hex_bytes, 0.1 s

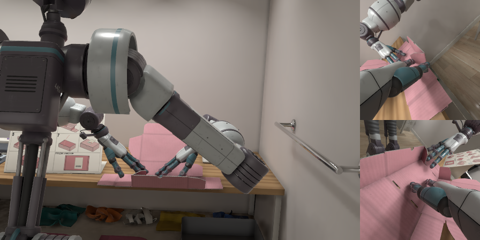R 55 526 1534, 12 97 23, -98 15 -12, 59, tips 89 108 107, 46 181 115, 8 194 120. L -266 493 1454, -13 97 20, -99 -14 6, 59, tips 89 -108 107, 46 -181 115, 8 -194 120. Base. Camera 1329, 1 17 98, 100 -3 0

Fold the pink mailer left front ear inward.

800800800800800800A0B80080080080080080080080080079D81B78D77A7E27F4818800800800800800800800800800800800800
